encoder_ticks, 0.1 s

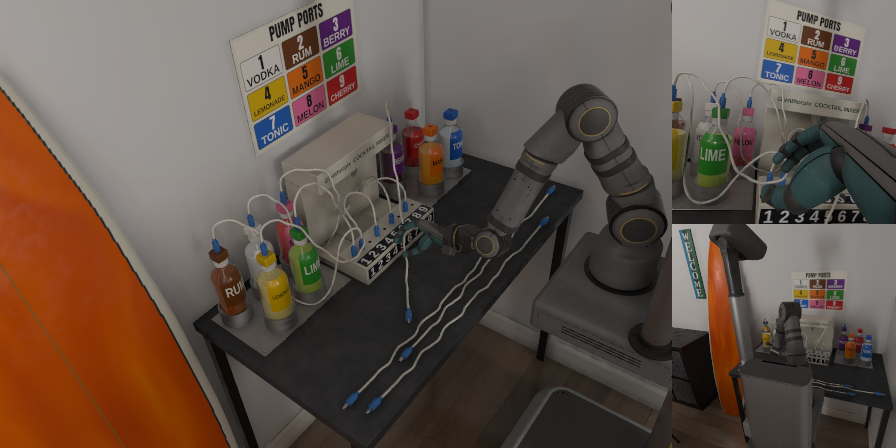R joints -25 22 17 134 42 -58 19, 470 241 191, 60 46 -66, 80 -44 42, 24, tips 13 21 104, 20 58 105, 5 58 105. Torso joints 578. Base. Camera -150 1048 1072, 56 -55 -62, -75 -65 -11
1764,2297,2242,3578,2527,1383,2265,24,13,21,104,20,58,105,5,58,105,578,0,0,2048

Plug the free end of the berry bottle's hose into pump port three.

1829,2318,2199,3588,2172,1493,2294,24,13,22,104,20,57,106,5,58,105,578,0,0,2048
